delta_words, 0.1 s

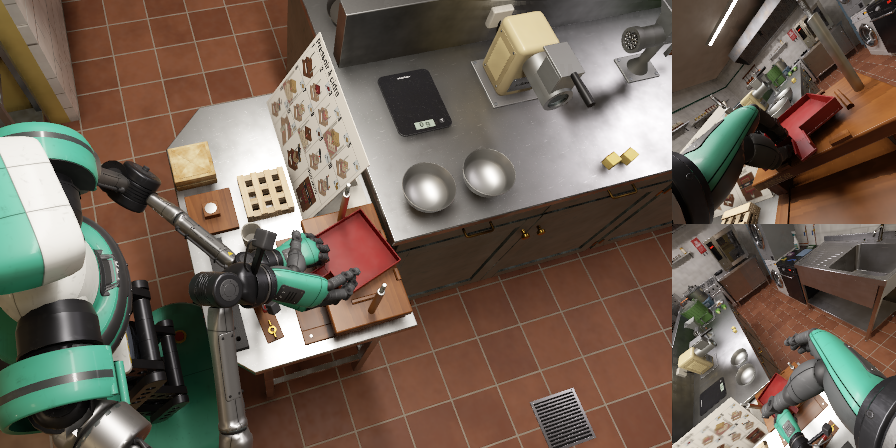R 60 888 352, 34 56 76, 84 18 -51, 96, tips 15 -12 123, 21 106 124, 4 106 125, -13 107 122, -28 104 102. L 76 1303 504, 44 86 26, -80 51 -33, 0, tips 16 -41 124, 20 -56 125, 5 -52 125, -13 -51 122, -28 -54 109. Base. Camera 1424, 8 90 42, 100 -9 0

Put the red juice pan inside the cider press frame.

R left 1 L up 8 near 1 tipright 1t502472486i500516493m499508496r501504498l501502499
